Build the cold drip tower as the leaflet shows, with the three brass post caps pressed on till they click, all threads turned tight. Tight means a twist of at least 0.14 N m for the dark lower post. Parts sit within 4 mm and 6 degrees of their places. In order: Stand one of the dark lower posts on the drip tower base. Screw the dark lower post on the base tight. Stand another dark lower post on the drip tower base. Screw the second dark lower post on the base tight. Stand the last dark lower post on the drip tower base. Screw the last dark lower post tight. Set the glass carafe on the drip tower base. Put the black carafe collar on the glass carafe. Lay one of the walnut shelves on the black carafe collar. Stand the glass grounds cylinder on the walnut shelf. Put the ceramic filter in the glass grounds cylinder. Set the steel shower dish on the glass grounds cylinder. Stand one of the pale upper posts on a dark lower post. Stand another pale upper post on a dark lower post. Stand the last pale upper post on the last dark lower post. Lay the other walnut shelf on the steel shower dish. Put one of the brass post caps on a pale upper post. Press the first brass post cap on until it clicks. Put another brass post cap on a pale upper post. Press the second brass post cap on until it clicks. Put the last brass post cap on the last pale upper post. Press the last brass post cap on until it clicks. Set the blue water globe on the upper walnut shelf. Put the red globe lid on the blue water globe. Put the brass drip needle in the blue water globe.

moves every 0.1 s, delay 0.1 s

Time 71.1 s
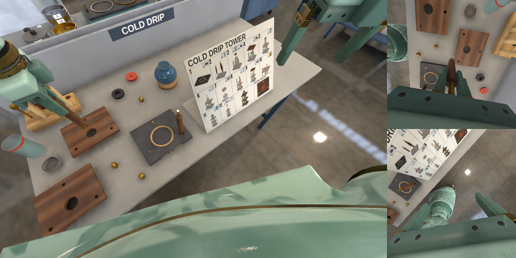C561 R556552318500600500600500508110e620521295 L420582308499600500431499572021e373517257

L559523486501454500500e520514537
L557528487500453499500e524520539
L553533488500454499500
L543536490500460499500
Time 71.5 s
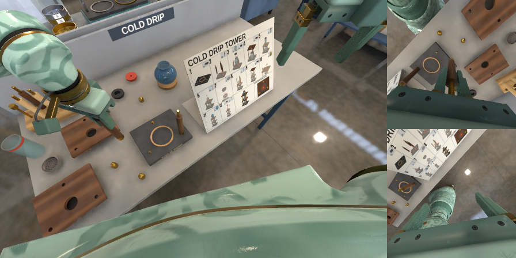C561 R556551318500600500600500508110e620521295 L445593302500600500401500511021e383525273

L532536493500469499500
L518529496500482499500
L508520498
L503511498501499500500
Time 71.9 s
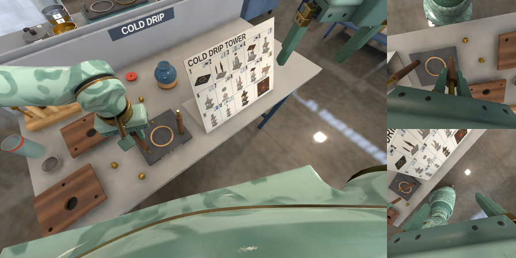C561 R556552318500600500600500508110e620521295 L456607299501600500404501474021e389536279

L501503499
hold
hold
hold
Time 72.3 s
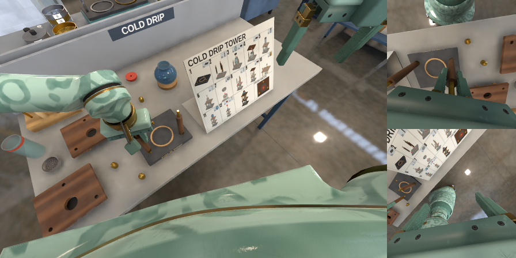C561 R556552318499600500600501508110e620521295 L457608299500600501404501474021e389537280

L500501500
L500503500
L500504499
L499504499
L499503500499500500500
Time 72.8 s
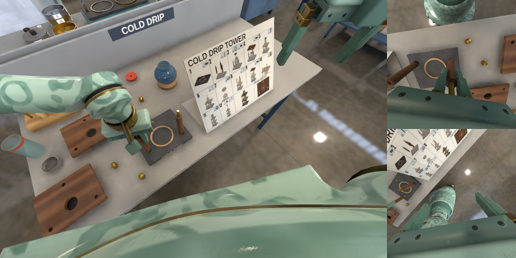C561 R556552318499600500600501508110e620521295 L457610299501600501404501474021e389538280

L499503500
L500504500
L500505499
L500505499
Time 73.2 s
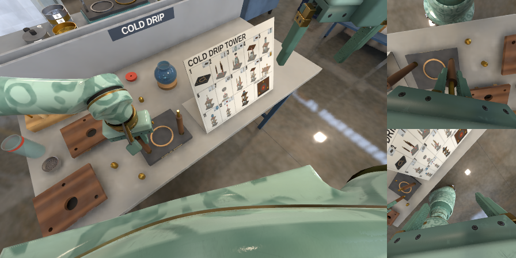C561 R556552318499600500600501508110e620521295 L457612299500600500404500473021e389539280

L500505500
L500506499
L500505499
hold
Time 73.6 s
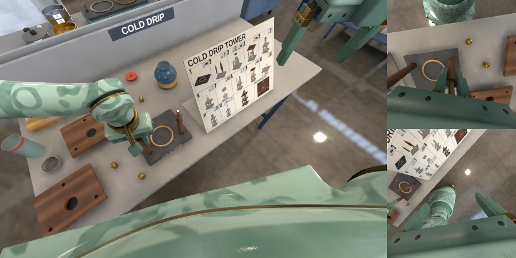C561 R556552318499600500600501508110e620521295 L457614299501600500404501474021e390540280

L500499500
hold
hold
hold
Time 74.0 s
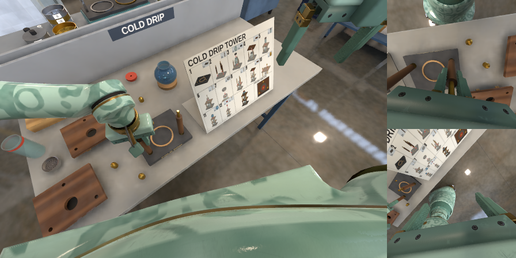C561 R556552318499600500600501508110e620521295 L457614299501600500404501474021e390540280

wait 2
L499500500500522500500
L499500500500545500500
L499500500500554501500
L499500500501554500500
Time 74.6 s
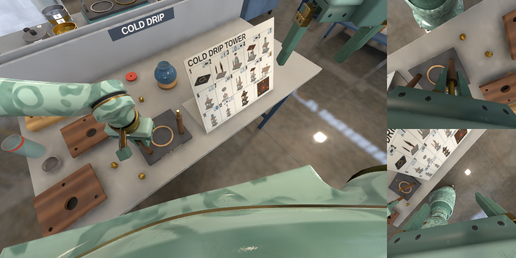C561 R556552318499600500600501508110e620521295 L457615299500600500403500526021e391536281

L499500500500554500500
L499500501500555501500
L499500500501554500500
L499500501501554500500
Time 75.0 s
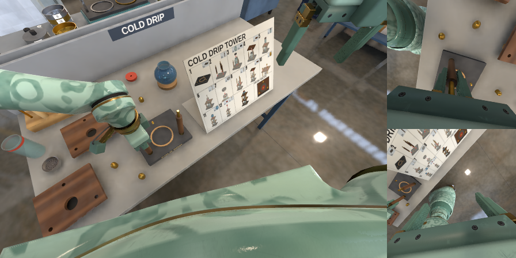C561 R556552318499600500600501508110e620521295 L457615299500600500452500588021e393530283

L499500501500554500500e508482504
L499500501501554500500
L499500501501554501500
L499500501501555501500
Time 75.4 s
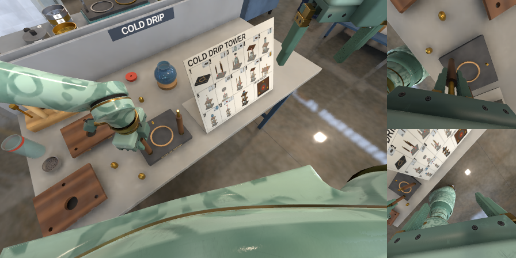C561 R556552318499600500600501508110e620521295 L457615299500600500530500595021e396523284

L499500501501554500500
L499500501501554501500
L499500501501554501500
L499500501501554500500
